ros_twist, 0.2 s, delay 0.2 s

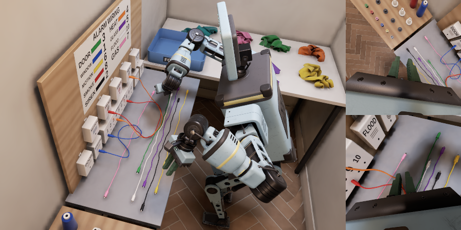R 525 -103 913, 40 -50 -77, -78 -62 0, 11. L 333 563 1110, 33 26 -91, 62 -78 0, 20. Base. Camera 248 1186 1975, 11 -72 -69, -97 -22 9

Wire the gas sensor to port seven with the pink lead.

right_twist: {linear: {x: 0.004, y: -0.090, z: -0.011}, angular: {x: -0.01, y: 0.02, z: -0.46}}
right_gripper: {position: 0.009}
left_twist: {linear: {x: 0.108, y: 0.042, z: -0.206}, angular: {x: 0.20, y: -0.22, z: 0.23}}
left_gripper: {position: 0.020}
cmd_vel: {linear: {x: 0.000, y: 0.000}, angular: {z: 0.00}}
